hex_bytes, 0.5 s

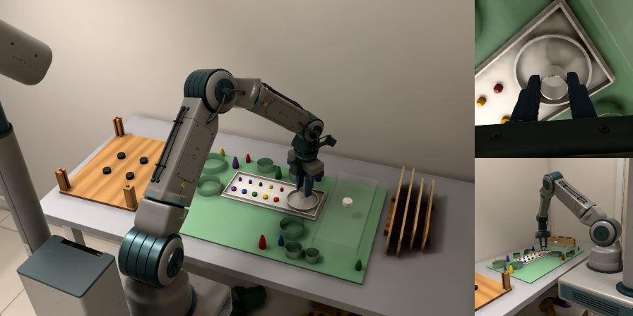R 163 962 1149, 0 100 0, 55 0 -83, 28. Base. Camera 1026, -2 59 81, 100 4 0

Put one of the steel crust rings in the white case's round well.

809813808800800800D53800800800
